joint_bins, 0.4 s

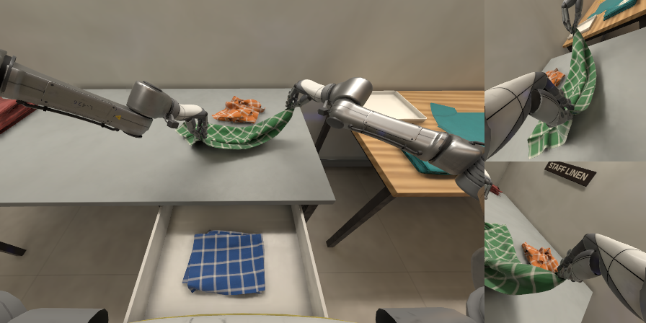R joints 53 60 -55 102 48 -26 30, 772 -194 972, 40 29 -87, 69 52 50, 0, tips 18 46 135, 25 57 136, 6 55 137, -11 51 131. L joints 104 62 -129 111 21 -9 88, 657 150 919, 7 -7 -99, -72 68 -10, 0, tips 17 -41 134, 26 -54 136, 6 -53 136, -11 -51 132. Torso joints 669. Base. Head 0 49. Camera 135 -1 1364, 66 0 -75, 0 -100 0

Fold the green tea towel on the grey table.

122 153 138 172 126 106 147 0 128 128 128 128 128 128 128 128 128 128 128 128 131 156 137 126 125 148 118 0 128 128 128 128 128 128 128 128 128 128 128 128 128 128 128 128 128 128
